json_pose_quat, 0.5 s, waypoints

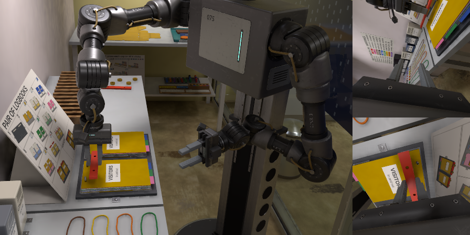R 566 -78 928, 0 0 -100, 86 -51 0, 23. L 366 114 968, 99 -6 -10, -10 1 -100, 40. Base. Camera 1024 861 1616, -57 -68 -46, -78 62 5
{"right": {"position": [0.566, -0.078, 0.928], "rotation": [0.001, -0.868, -0.497, -0.001], "gripper": 0.023}, "left": {"position": [0.366, 0.114, 0.968], "rotation": [0.460, -0.507, 0.540, -0.489], "gripper": 0.040}, "base": [0.000, 0.000, 0.000]}

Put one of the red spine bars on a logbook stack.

{"right": {"position": [0.566, -0.079, 0.925], "rotation": [0.001, -0.868, -0.497, -0.003], "gripper": 0.012}, "left": {"position": [0.366, 0.113, 0.969], "rotation": [0.461, -0.507, 0.540, -0.489]}}
